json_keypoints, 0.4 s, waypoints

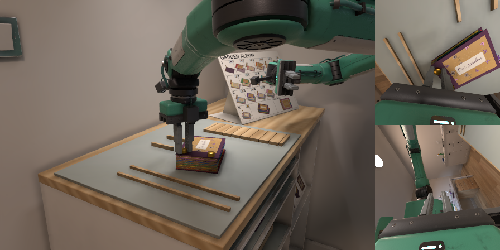R 375 60 205, -58 81 0, 0 0 -100, 22. L 527 392 66, -1 1 -100, -38 -93 -1, 18. Base. Camera 94 936 335, 59 -76 -29, -79 -61 0
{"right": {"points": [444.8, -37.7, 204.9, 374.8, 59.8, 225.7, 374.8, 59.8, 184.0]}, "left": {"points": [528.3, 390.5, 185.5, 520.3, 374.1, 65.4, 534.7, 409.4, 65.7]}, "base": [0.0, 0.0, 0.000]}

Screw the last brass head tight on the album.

{"right": {"points": [444.8, -37.6, 204.6, 374.9, 59.9, 225.6, 375.0, 60.0, 183.8]}, "left": {"points": [528.7, 391.2, 185.4, 521.5, 378.4, 65.3, 534.0, 405.9, 65.4]}, "base": [0.1, -0.2, 0.000]}
